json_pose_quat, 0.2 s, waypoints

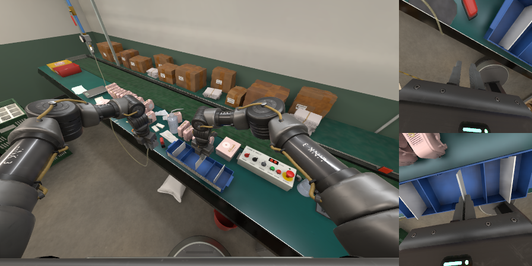R 556 -15 112, 0 0 -100, -59 -81 0, 2. L 611 288 134, 1 0 -100, -38 -93 0, 20. Base. Head 0 46. Camera 131 0 746, 70 0 -72, 0 -100 0
{"right": {"position": [0.556, -0.015, 0.112], "rotation": [0.002, -0.952, 0.307, 0.003], "gripper": 0.002}, "left": {"position": [0.611, 0.288, 0.134], "rotation": [0.001, -0.981, 0.192, -0.003], "gripper": 0.020}, "base": [0.000, 0.000, 0.000], "head": [-0.001, 0.800]}

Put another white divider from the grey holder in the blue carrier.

{"right": {"position": [0.557, -0.015, 0.110], "gripper": 0.000}}
